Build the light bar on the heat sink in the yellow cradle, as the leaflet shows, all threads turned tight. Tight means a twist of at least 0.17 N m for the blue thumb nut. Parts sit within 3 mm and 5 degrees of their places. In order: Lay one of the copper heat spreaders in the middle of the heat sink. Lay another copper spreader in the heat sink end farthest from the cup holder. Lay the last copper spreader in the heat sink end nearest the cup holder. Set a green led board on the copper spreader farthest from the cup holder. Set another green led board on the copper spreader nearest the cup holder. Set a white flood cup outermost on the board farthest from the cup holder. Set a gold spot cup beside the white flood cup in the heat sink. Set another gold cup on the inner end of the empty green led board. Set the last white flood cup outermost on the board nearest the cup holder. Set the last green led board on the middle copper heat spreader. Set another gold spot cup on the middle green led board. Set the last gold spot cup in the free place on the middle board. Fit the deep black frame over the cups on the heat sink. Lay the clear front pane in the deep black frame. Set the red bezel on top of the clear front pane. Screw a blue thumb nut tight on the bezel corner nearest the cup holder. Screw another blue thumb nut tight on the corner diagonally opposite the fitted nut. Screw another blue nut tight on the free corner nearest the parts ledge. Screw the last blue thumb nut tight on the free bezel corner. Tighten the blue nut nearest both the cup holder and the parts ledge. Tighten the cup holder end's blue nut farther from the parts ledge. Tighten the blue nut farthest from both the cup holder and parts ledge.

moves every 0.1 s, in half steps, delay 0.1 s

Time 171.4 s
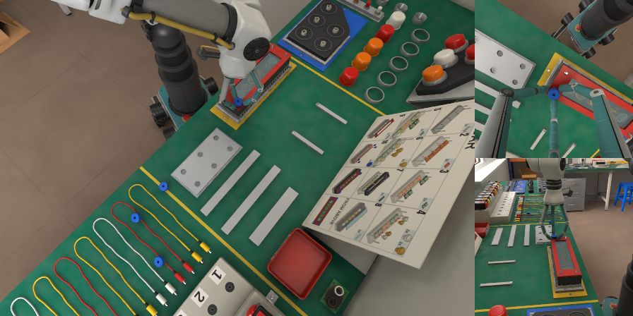C569 R499656353500600499564500577029t500479699i519509700m482511700e433532322

R500488503
R501470501t500499500
R494458494500486500500t500497500i502502500m498501500
R483454483500462500500
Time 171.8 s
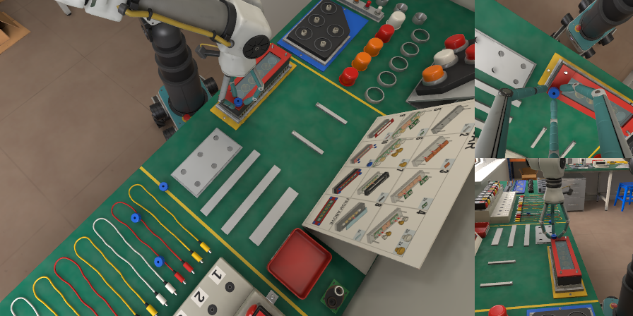C569 R499652353500600499563500578032t500478699i520511700m481511700e431531322

R467464468500432500500m498501500
R455476451500406500500
R447488443500390500500
R442494439499384501500e409548451
